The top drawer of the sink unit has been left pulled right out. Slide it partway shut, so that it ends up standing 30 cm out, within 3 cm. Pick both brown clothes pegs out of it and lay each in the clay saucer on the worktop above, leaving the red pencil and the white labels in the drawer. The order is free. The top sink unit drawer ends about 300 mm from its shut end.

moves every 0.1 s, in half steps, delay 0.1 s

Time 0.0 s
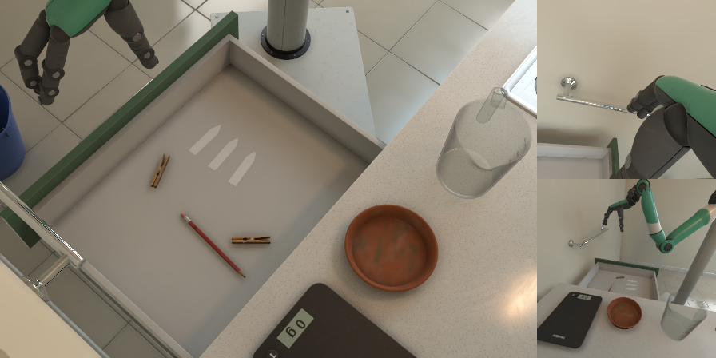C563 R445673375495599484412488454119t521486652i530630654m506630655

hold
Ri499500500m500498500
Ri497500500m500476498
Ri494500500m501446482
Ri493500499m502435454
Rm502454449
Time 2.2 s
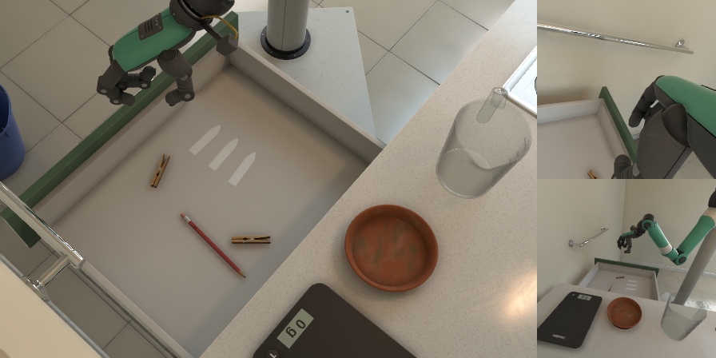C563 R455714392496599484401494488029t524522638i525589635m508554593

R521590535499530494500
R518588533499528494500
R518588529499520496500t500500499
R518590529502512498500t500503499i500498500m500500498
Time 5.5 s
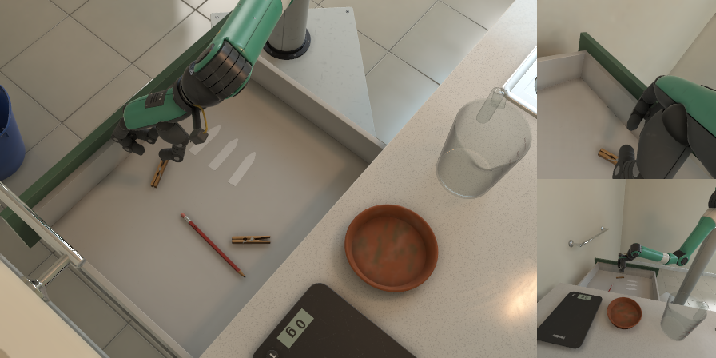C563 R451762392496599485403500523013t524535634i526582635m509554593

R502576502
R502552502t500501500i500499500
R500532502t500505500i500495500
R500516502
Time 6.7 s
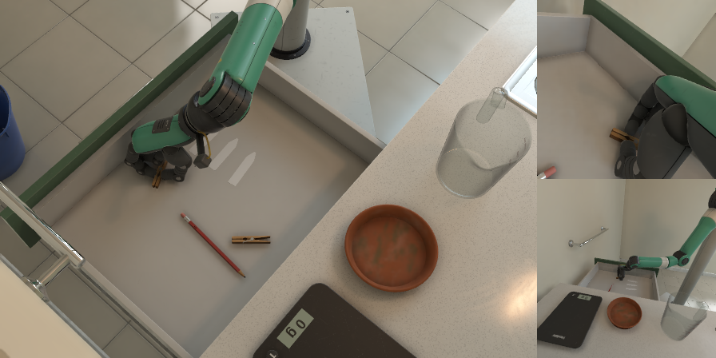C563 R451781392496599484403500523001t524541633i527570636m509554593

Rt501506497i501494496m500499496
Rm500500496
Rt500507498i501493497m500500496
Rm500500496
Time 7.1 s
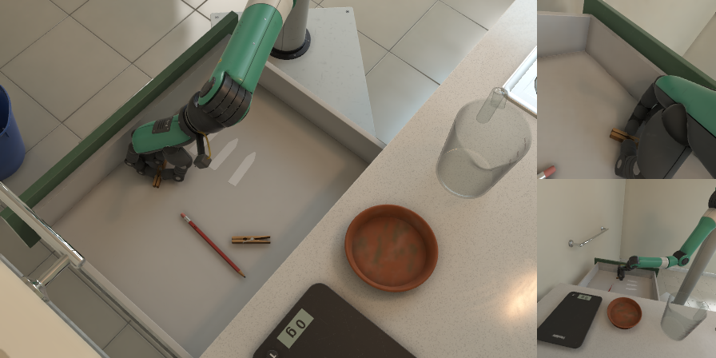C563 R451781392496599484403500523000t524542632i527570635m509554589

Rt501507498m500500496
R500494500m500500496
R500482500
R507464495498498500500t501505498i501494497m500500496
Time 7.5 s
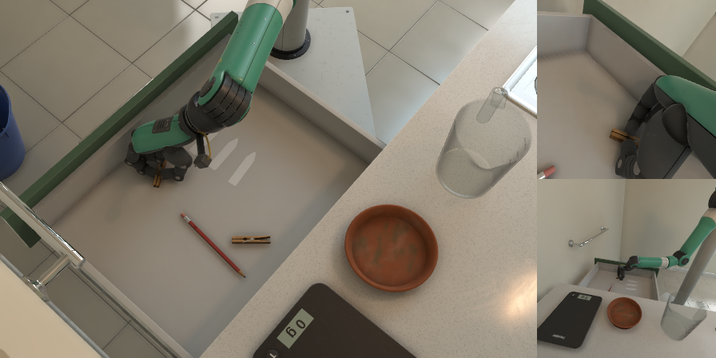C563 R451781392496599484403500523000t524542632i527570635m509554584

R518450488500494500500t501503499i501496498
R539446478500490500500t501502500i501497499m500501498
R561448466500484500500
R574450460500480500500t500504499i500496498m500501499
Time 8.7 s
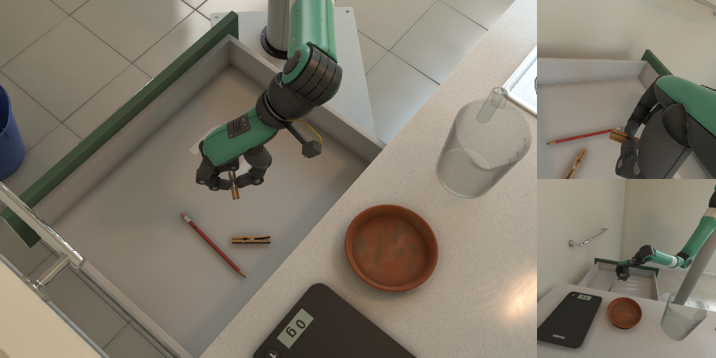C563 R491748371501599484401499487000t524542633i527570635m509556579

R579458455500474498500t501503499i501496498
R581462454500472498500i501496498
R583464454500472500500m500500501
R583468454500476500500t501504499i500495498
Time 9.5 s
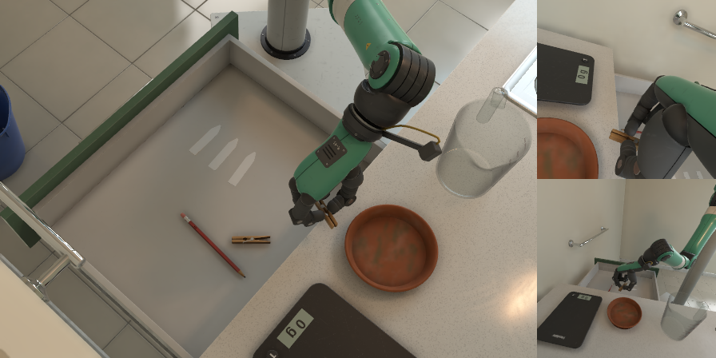C563 R525733353507599486411500455001t524542633i527570636m509556580

R585500454498482498500t501506498i501494497m500500499
R572504462498484498500
R554506472500488500500t501507497i501493496
R531504482500492500500t501508497i501492496
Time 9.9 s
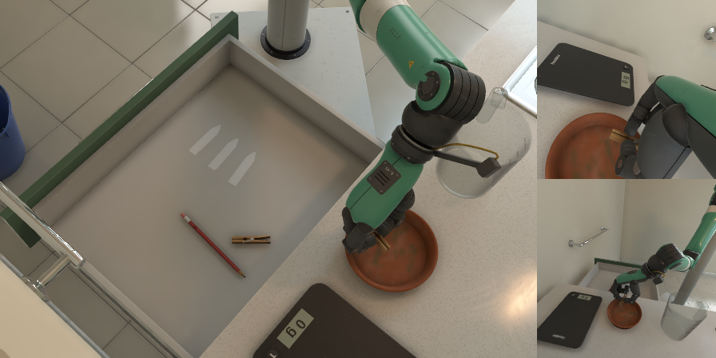C563 R545732342509599487417500444000t524542633i527570636m509556579

R511502494
R502498498498500498500t501506498i501493497
Rt501504499i501495498
Rt501503499i501496498
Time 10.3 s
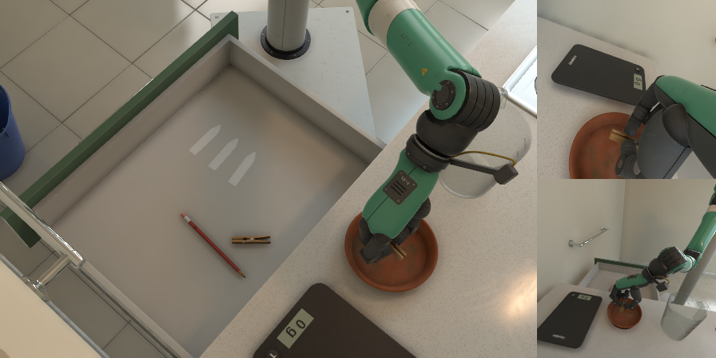C563 R551733339510599487420500440000t524542633i527570636m509556579

Rm500500501
R498504500
R498520500
R500534500
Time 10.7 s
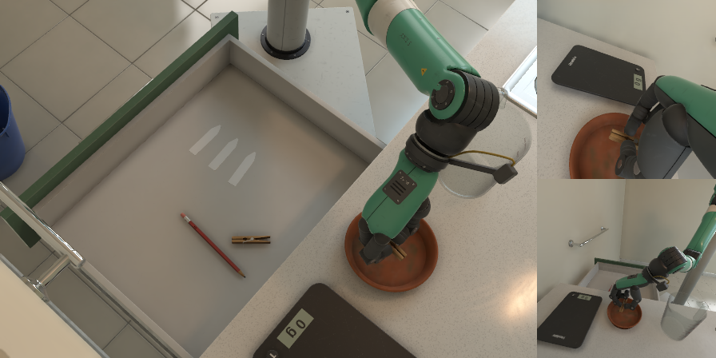C563 R551733339510599487420500440000t524542633i527570636m509556580

R500534500
R500528502
R500524502
R500520500t501503499i500497498m500500501
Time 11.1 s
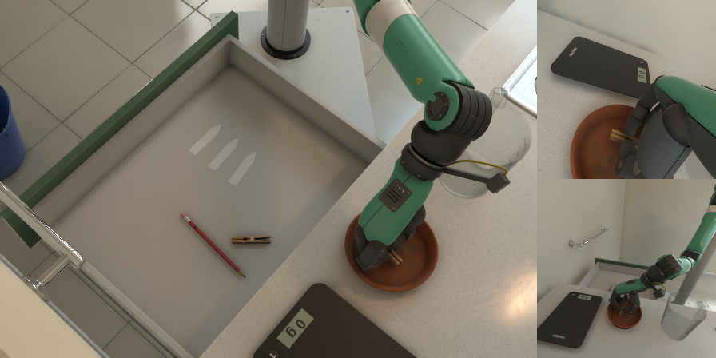C563 R551740339510599487420500440001t524542633i527570636m509556580

R500510500t500501500i500499500m500500501
Rt500499500i500501500m500500499
Rt500498500i500501500m500500499
Rt500498500i500502500
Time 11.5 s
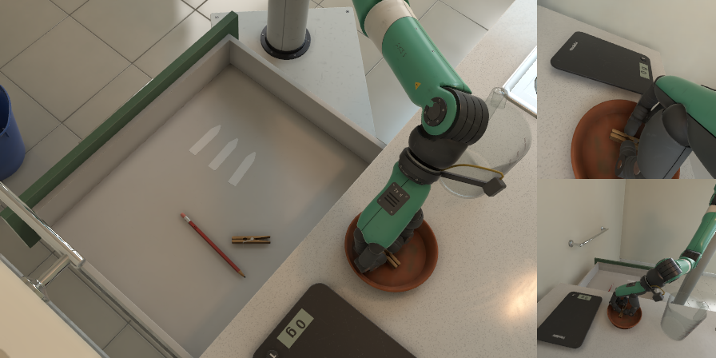C563 R551743339510599487420500440001t524541634i527570636m509556581

Rt500498500i500503500
Rt500495499i499507499m500499503
Rt500497499m500499507
R500500500t501500500m500499509
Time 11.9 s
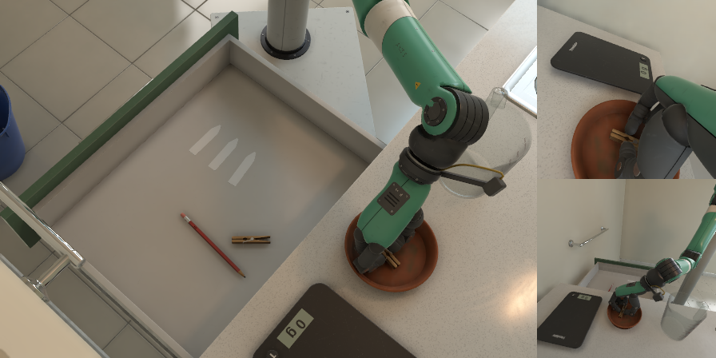C563 R551743339510599487420500440007t524538633i527575636m509555580

Rt500502501m500500507
Rm500500506
Rt500501500
hold
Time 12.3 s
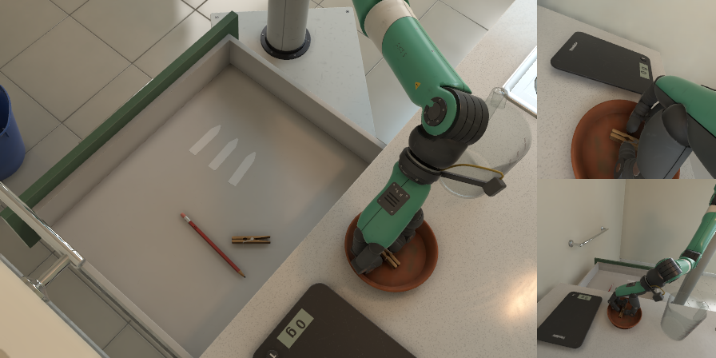C563 R551743339510599487420500440008t524538634i526578635m509554590

Rm500500501
hold
R500494500
R500478500
R492460501500498500500t500496500i500503500
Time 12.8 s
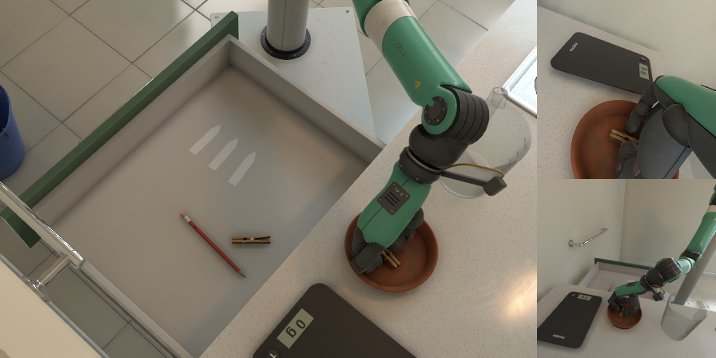C563 R551742339510599487420500440008t524538633i526578635m509554593

R463454511500488500500t500491502i499509500
R433460521500478498500i499508500
R411478527500474498500t500495500
R404498528500472500500
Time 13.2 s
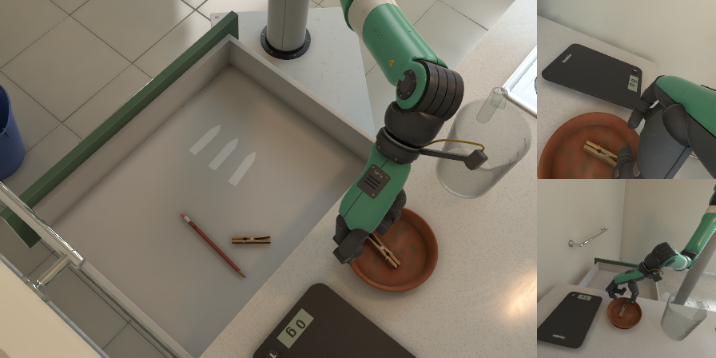C563 R543734341511599487426500433019t524531635i525586635m509554593

R402514529500468500500
R404524528500466498500t500500499
R406536528500466498500
R409546527500468500500
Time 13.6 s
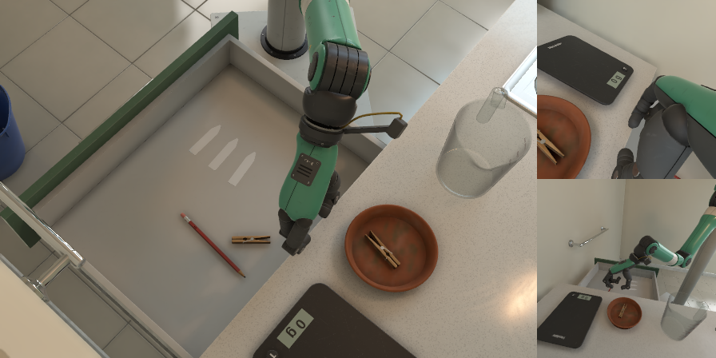C563 R519737348515598491447500415020t524530633i525587635m509554593

R415556526500468500500
R421566523500466498500
R427576522498466498500
R435582520498468498500
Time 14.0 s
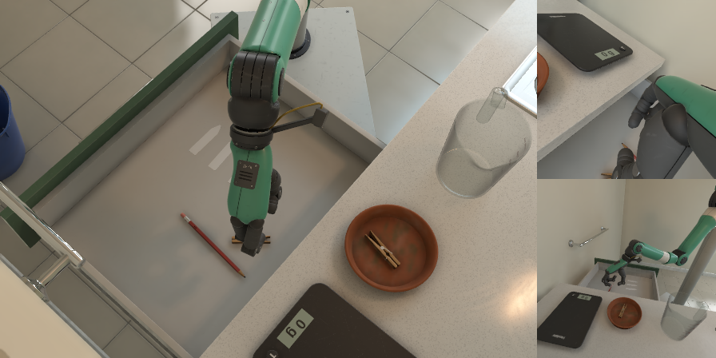C563 R503748353518598495467501406020t524530633i525587635m509554593

R440584517500470500500
R448580514500472500500
R461564511498478500500
R473544507498484500500
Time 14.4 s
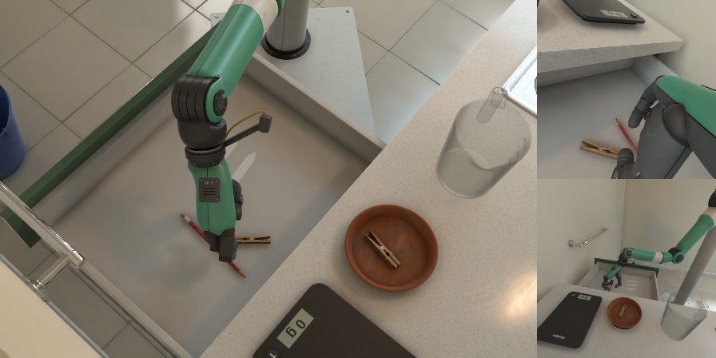C563 R488768358520598499493501400020t524530633i525587635m509554593

R489522504
R496506503500498500500
R500500500
hold
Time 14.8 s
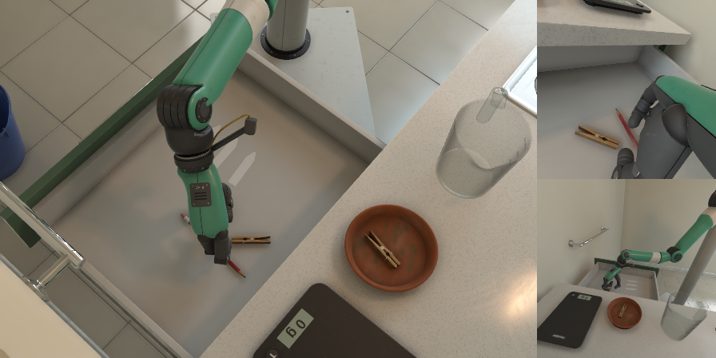C563 R486772358520598500498500400020t524530633i525587635m509554593

R506500499t500503500i500496500
R527502501t500501500i500498500
R545506502t500504499i500496499m500500498
R547522501t500503500i500497500m500500501
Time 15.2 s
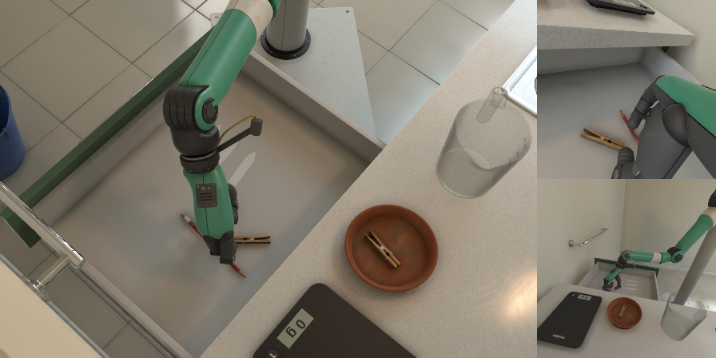C563 R490773358520598500498500400018t524531633i525585635m509554593

R536534499t500501500i500497499m499500500
R520534500i500499500m500500501
R506526501i500499500
R500516500t500502499i500497499m500500498
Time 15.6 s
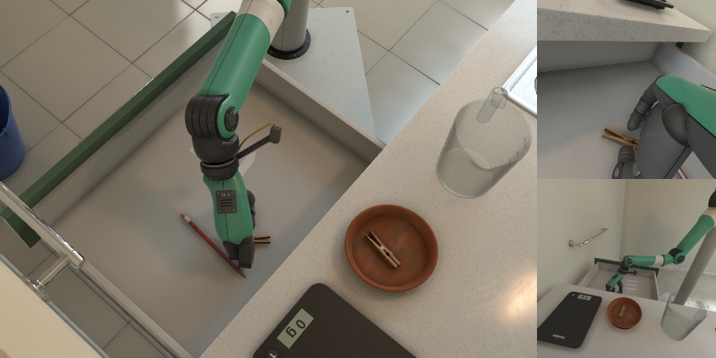C563 R496780358520598500498500400014t524533633i526582635m508554593

R500508500t500504500i501495500m500500501
Rt500504501m500500501
Rt500503501i500496501
Rt500503500i500496500
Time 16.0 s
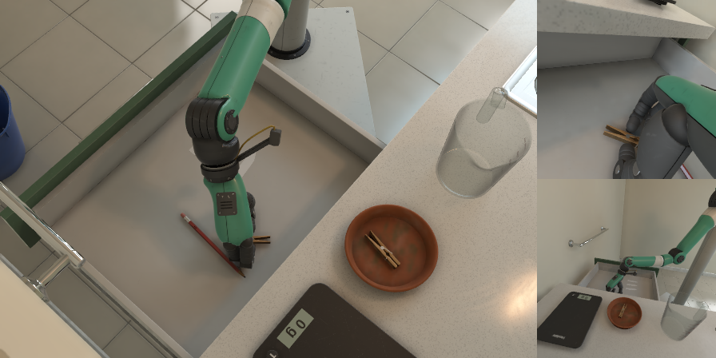C563 R496781358520598500498500400009t524536633i527577635m509554593

Ri501495500
Rt500503500i501495500
Rt500503500i501495500
Rt500504500i500495500
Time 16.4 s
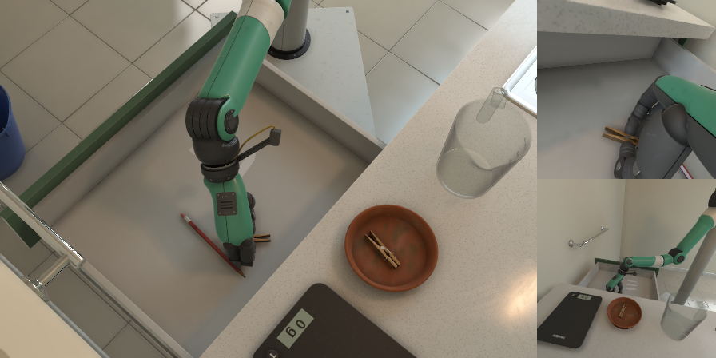C563 R496781358520598500498500400002t524540633i527571635m509554593

Rt499500500i500499500
Rt500502499i500498498m500500498
Rt501505497i501495496m500499496
Rt501506497i501494496
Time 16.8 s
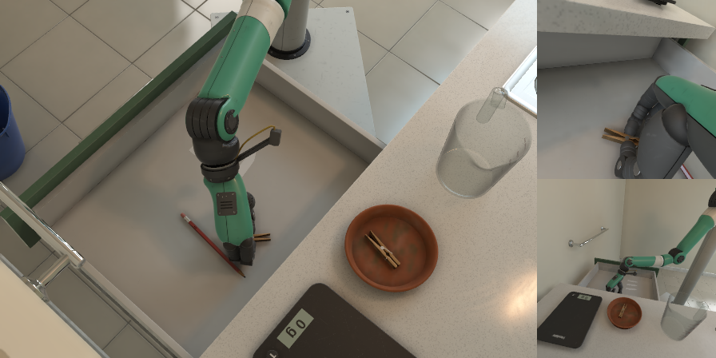C563 R496781358520598500498500400001t524541632i527570635m509554592

Rt500507498i501493497m500500496
R500498500m500500496
R500488500t500504499i501495498m500500496
R502472500t501502500i501497499m500500496
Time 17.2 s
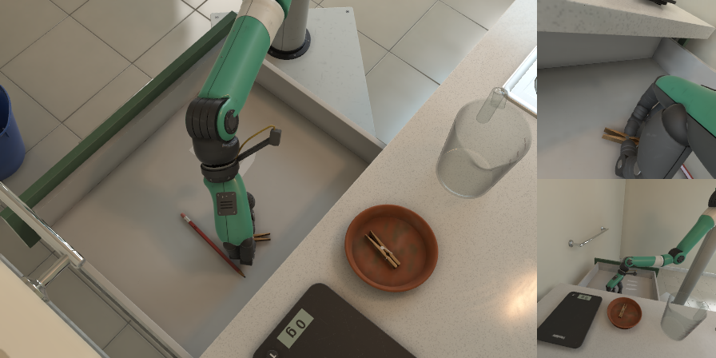C563 R496781359520598500498500400000t524542632i527569635m509554586

R504452499500502500500m500500496
R510436498500506500500
R521422494500514500500t500503499i500496498m500501498
R533410492502520500500t500504499m500501498
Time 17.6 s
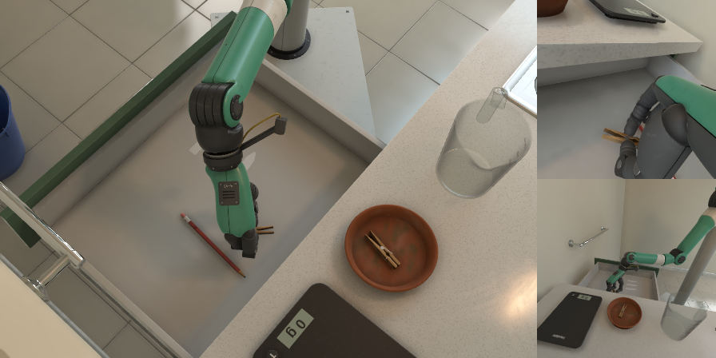C563 R498769358520598498494500400000t524541633i528570636m509554582

R535406491502522500500t501505498i501495497m500501498
R537408491500522500500t501506498i501494497m500501498
R543412490500524500500
R553418488502526500500t500507497i501493496
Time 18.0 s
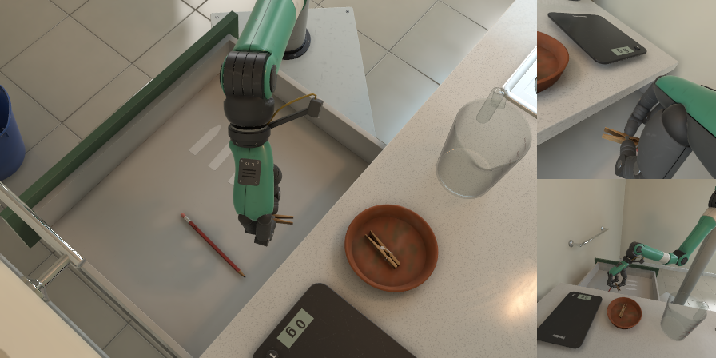C563 R506749356519598495477499403000t524542633i527569635m509555580

R564430484502524500500t501507497
R576444482500524500500i502492496m500500499
R587464477500524500500
R595484476502524500500
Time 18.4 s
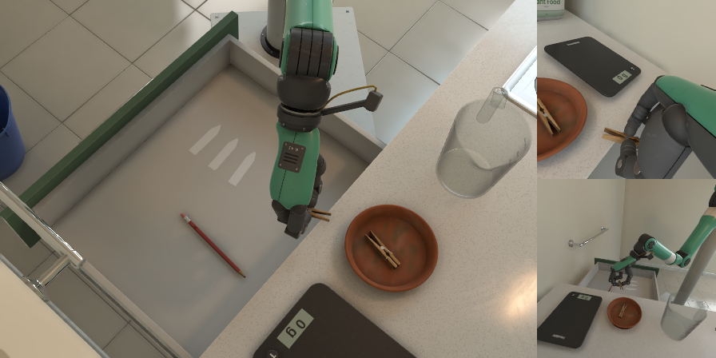C563 R521734353518598491458500409000t524542633i528569635m509556579

R597496476502524500500
R596498478500522500500
R596500478500520500500
R590500479500518500500
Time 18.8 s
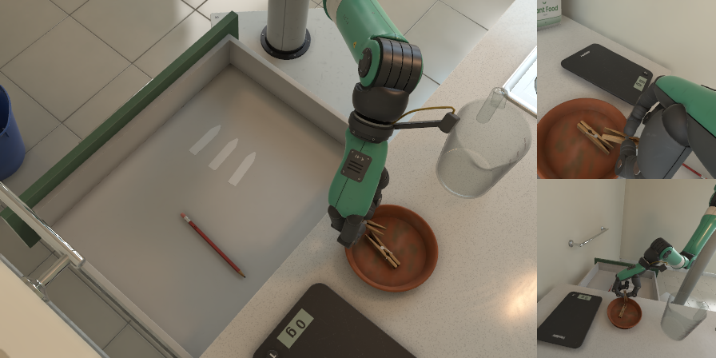C563 R542733348516598489442501418000t524542633i528569636m509556578

R570498483498514500500
R547498489500510500500
R523500494
hold
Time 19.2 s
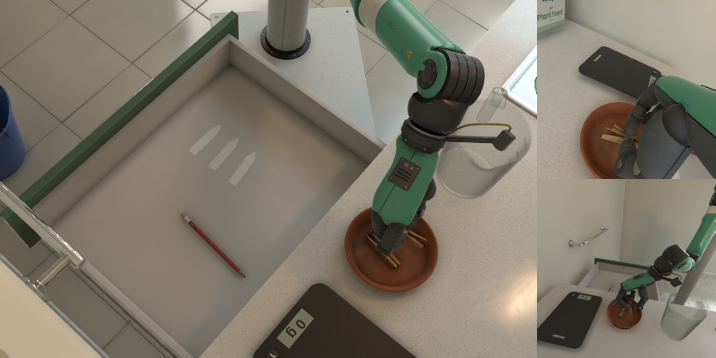C563 R556733344515598488435500424000t524542633i528569636m509556578

Rt501506498
Rt500504499i500495498
R500500500498502500500t501503499i500496498m500500501
R498506498498508500500
R497512496500514500500m500500502
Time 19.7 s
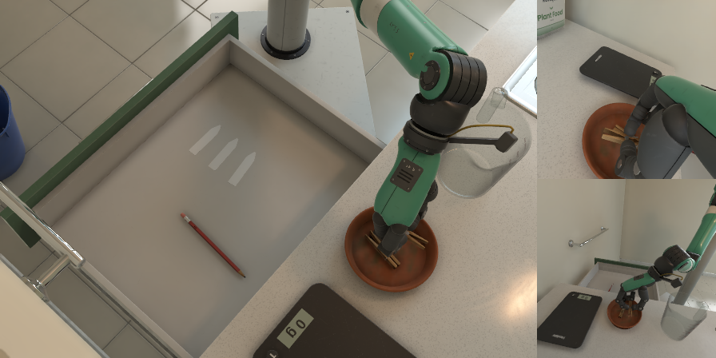C563 R556733344515598487434500425000t524542633i527569636m509556579

R499518494500518500500
R499520494500518500500
R497518496500514500500
R498516498500510500500
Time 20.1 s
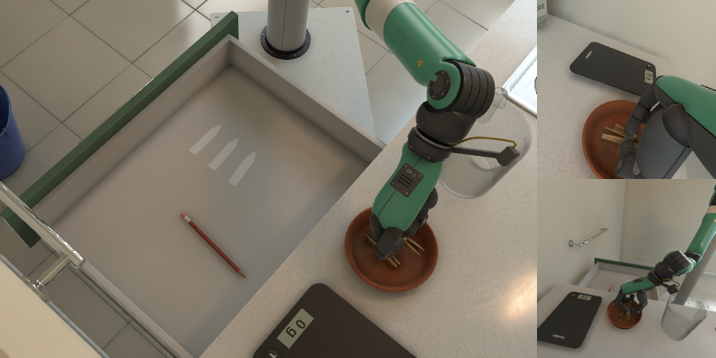C563 R556737343513598485425500433001t525541633i527569636m509556580

R500516498
R500516498t500503499i500497498
Rt500501500i500499500
Rt500499500i500501500
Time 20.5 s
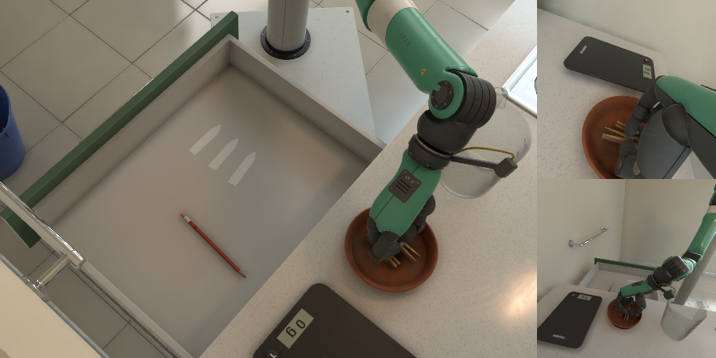C563 R556741342512598485423500437001t525541633i527569636m509556580

Rt500498500i500501500
Rt500498500i500502500
Rt500498500i500503500
Rt500495500i499507500m500499503
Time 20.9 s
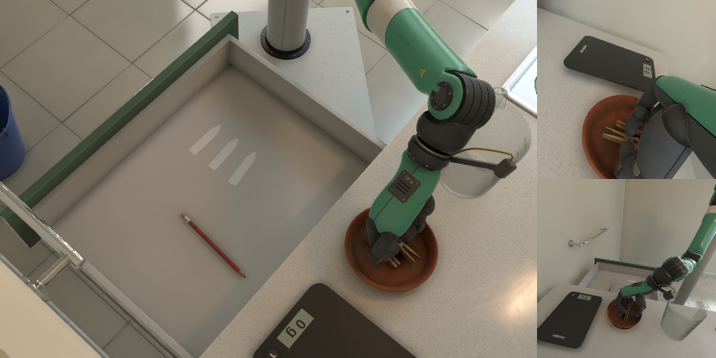C563 R555741342512598485423500437004t524539633i527571636m509556580

Rt500497500i499506499m500499507
Rt500501500m500499509
Rt500502500m500500507
Rm500500505
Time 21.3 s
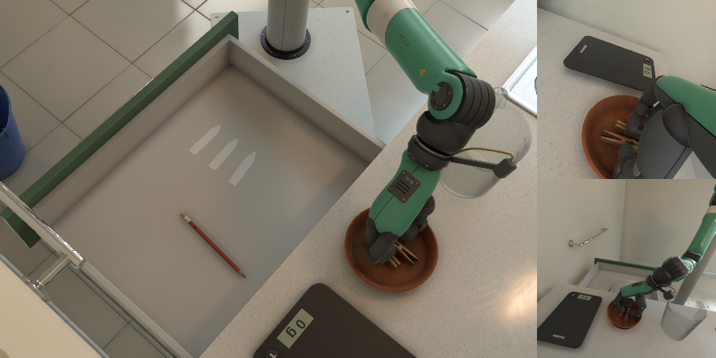C563 R555741342512598485423500437009t524536633i526577635m509554586

hold
Rm500500502
hold
hold
R496482503
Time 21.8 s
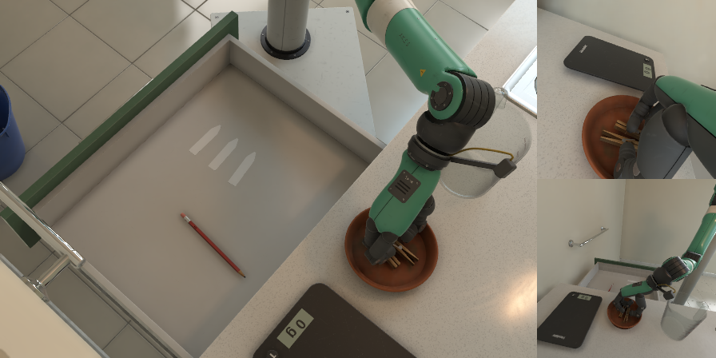C563 R556741342512598485423500437008t524538633i526578635m509554593

R489464508t500502500i500498500
R462460523497498496500t500502499i500498499
R433468543495498493500t500502500i500498500
R417474554493496493500t500501500i500499500
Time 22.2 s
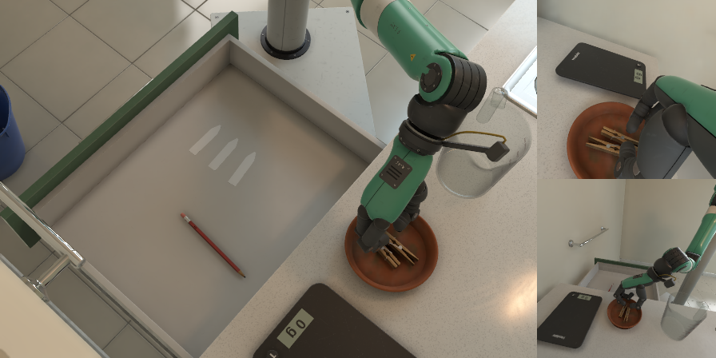C563 R550734346514598483423500436005t524540633i526577635m509554593

R413476557493496493500t500504499i500496499m500500497
R411482557495498493500t499500500i500499500m499500500
R411490557495498495500t500500501i500501501m500500501
R411496557495498495500t500499501
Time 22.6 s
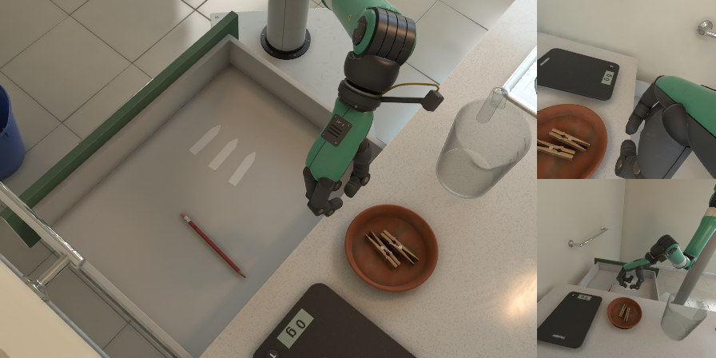C563 R533729357520596479424501434002t524542632i527574634m508554591

R409498558495498495500
R409502558495496493500
R409506558492496491500
R411508557490496492500
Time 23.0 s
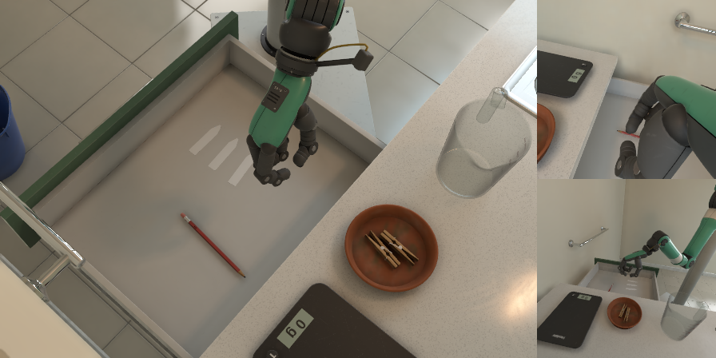C563 R510729371526593474427502432004t524541633i527576636m509554593

R411510557490496492500
R409510558492498491500
R411512557493498493500
R411514557493496493500
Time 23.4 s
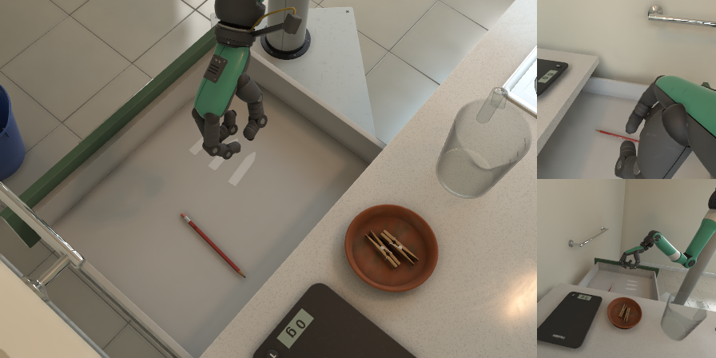C563 R490730383533589468429502430004t524541633i527576636m509554593

R411516557493496493500
R411516557493498493500
R411518557492498491500
R411520557490496492500
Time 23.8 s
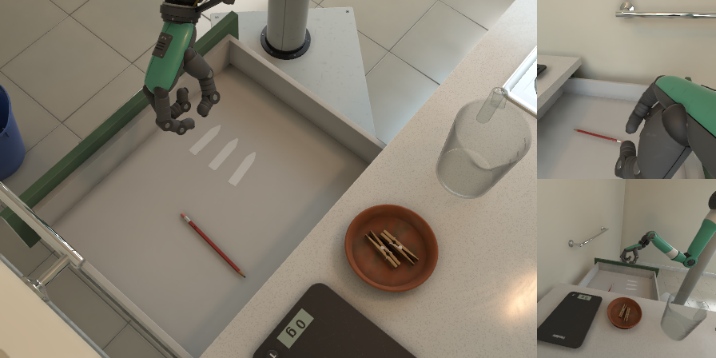C563 R471734396539584464431501428004t524541633i527576636m509554593

R411522555490496492500
R413526555492496491500
R415530555492496491500
R417536554493498493500
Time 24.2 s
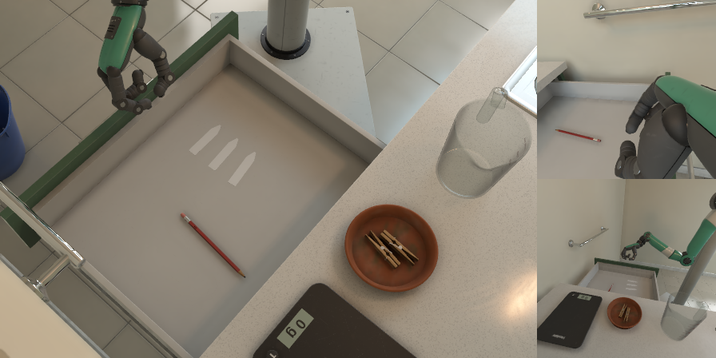C563 R451739408547578459434501425004t524541633i527576636m509554593

R418542552495500495500
R427558546495498495500
R440572538495498495500
R461578522495498495500
